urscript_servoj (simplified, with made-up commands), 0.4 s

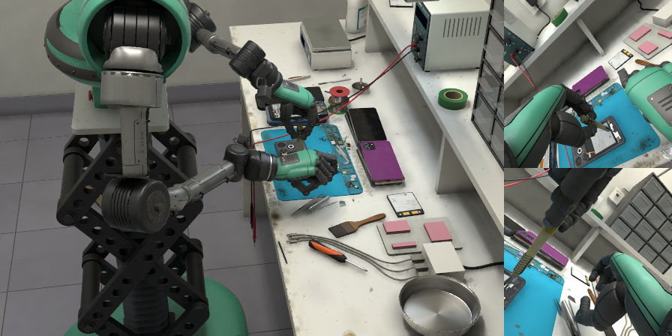R joints -7 32 -49 108 112 50 -86, 398 -94 815, 62 1 -79, 79 2 62, 16, tips 17 25 106, 17 68 107, 6 44 74, -10 41 66, -21 39 60. L joints 25 25 -66 122 -6 -94 68, 354 6 888, 4 2 -100, -100 -2 -4, 5, tips 15 -37 124, 23 -57 125, 7 -58 124, -11 -43 56, -22 -42 51. Torso joints 340. Base. Camera 75 -1509 1888, 9 81 -58, 99 -12 -1
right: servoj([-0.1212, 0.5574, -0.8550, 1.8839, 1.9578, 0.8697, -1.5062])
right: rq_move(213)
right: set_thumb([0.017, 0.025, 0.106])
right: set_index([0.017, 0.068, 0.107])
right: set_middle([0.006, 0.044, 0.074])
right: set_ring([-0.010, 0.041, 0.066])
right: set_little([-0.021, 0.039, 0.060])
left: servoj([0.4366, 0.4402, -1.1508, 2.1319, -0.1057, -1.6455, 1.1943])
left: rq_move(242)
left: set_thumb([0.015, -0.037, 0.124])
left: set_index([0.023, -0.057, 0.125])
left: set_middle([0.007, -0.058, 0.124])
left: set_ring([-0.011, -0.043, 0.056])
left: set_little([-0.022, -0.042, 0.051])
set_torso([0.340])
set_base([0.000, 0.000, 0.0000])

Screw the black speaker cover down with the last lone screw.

right: set_thumb([0.017, 0.025, 0.107])
right: set_index([0.017, 0.068, 0.108])
left: servoj([0.4161, 0.3236, -1.1381, 2.0577, -0.2054, -1.8192, 1.3328])
left: rq_move(255)
left: set_thumb([0.016, -0.049, 0.120])
left: set_index([0.022, -0.051, 0.123])
left: set_middle([0.006, -0.052, 0.122])
left: set_ring([-0.010, -0.043, 0.056])
left: set_little([-0.021, -0.042, 0.051])
set_base([0.000, 0.000, 0.0001])
